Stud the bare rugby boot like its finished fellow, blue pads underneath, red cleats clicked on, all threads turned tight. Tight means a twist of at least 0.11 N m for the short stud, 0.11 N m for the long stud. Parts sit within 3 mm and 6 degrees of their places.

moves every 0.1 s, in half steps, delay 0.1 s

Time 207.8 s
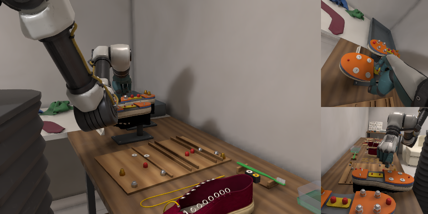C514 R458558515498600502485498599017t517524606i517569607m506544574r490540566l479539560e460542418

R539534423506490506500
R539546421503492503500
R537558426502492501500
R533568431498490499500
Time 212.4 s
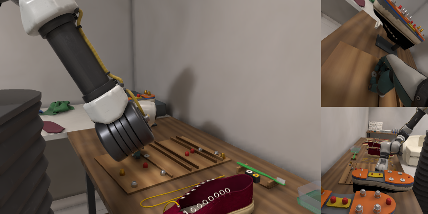C514 R477602481500600500472500596009t517529606i518563607m506544574r490540566l479539560e481542380

Ri501496500
Rt500497500i501496500
Ri500496500
Ri500496501
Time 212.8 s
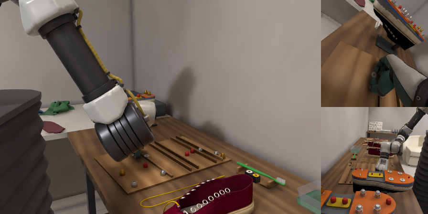C514 R476602481500600500472500596009t517527606i519558607m506544574r490540566l479539560e481542380

Ri500496501
Ri500498501
Rt500503499i500499499m500500499r500500499
Rt500505499i500498498m500500497r500500497l500500497
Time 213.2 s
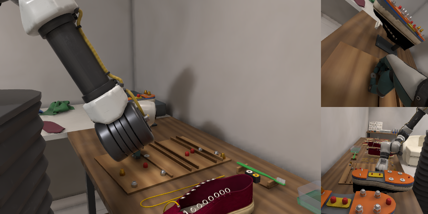C514 R476602481500600500472500596009t517526607i519556608m506544574r490540566l479539560e481542380

Rl501500497
R498498499m500500497r500500497
R497496501t500502498m500500497r500500497l501501497
R497492501i501495498m500500497
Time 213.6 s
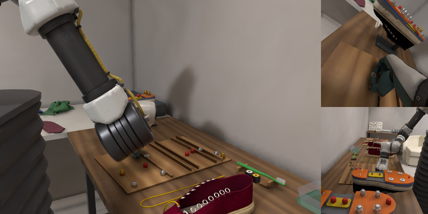C514 R476602481500600500472500596007t517529607i518558608m506544571r490540563l479539557e481542380

R497488501m500500497r500500497
R498484499m500500497l500500498
R499474502
R499460504m500500497r500501498l500501498
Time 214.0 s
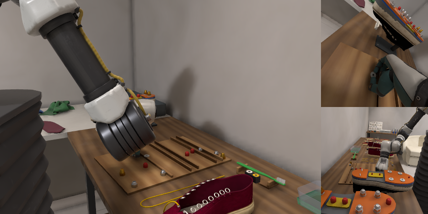C514 R476601481500600500471500596007t517529606i518558608m507544567r490540560l479540554e482542379

R498440516501504498500
R500420534501508498500
R503406556501512498500i501495497r499502499
R506402570503514499500
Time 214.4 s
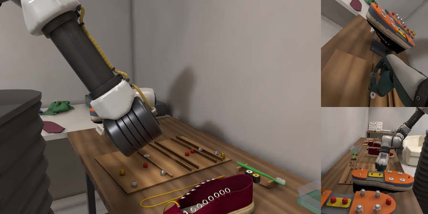C514 R477587486501600501475499597007t517529606i518558608m507544565r490541558l479541552e486539384

R506406579504514499500
R506410583504512499500
R505416587503510499500
R505424593503508499500
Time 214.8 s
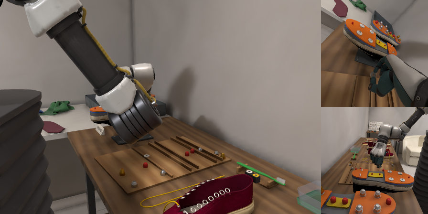C514 R478571500501600503483497599007t517529606i518558608m507544565r490542557l479541552e484539396

R502434601502506501500
R500442606500504500500
R498450610497502501500
R497458609
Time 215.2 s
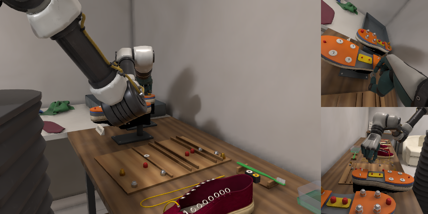C514 R479558520501600503488497599007t517529606i518558608m507544565r490542557l479541552e474535419

R495472596498500499500
R495490577498500499500
R497510550498500499500
R498528523
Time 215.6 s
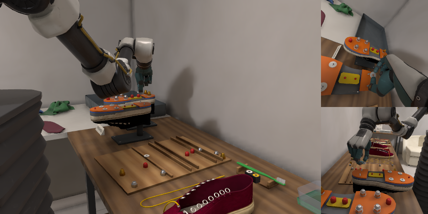C514 R479553542499600500488500599007t517529606i518558608m507544565r490542557l479541552e462520443

R501528504
R499516497
hold
hold
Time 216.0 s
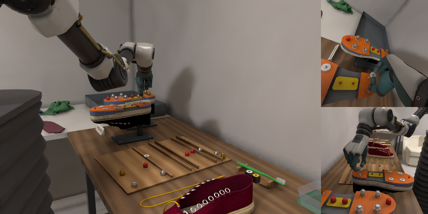C514 R479558543500600500488500599007t517529606i518558608m507544565r490542557l479541552e462520444

hold
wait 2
R499494496
hold
hold
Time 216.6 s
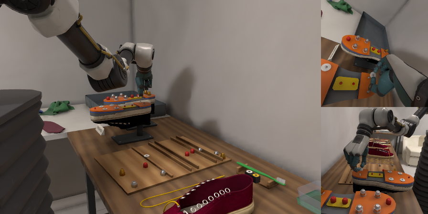C514 R479558543500600500488500599007t517529606i518558608m507544565r490542557l479541552e462520443

hold
hold
Ri501495497
Rt499501499
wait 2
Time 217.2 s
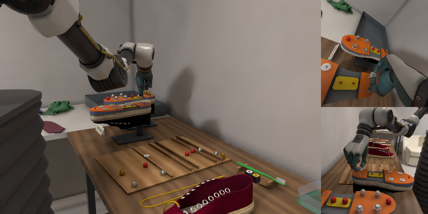C514 R479558543500600500488500599008t517529607i519558608m507544565r490542557l479541552e462520443

R501506498
R503516497
R501520496
R499518497
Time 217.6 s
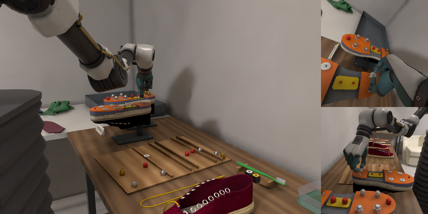C514 R479560543500600500488500599008t517528607i519557608m507544565r490542557l479541552e462520443

R497512497
R499508497
R499506497
R499504497
